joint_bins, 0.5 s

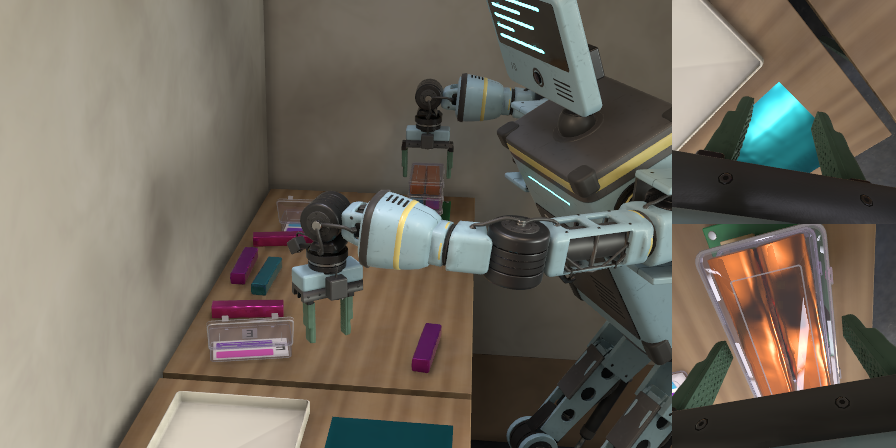R joints 120 128 -88 105 -90 94 89, 154 -680 122, 0 1 -100, -92 39 0, 102. L joints 122 17 -86 53 89 -96 -44, 657 165 158, -1 1 -100, -99 -17 1, 55. Torso joints 385. Base. Camera 1060 1621 950, -26 -89 -37, -96 28 0

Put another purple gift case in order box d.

98 120 171 163 154 137 117 236 128 128 128 128 128 128 128 127 128 128 128 128
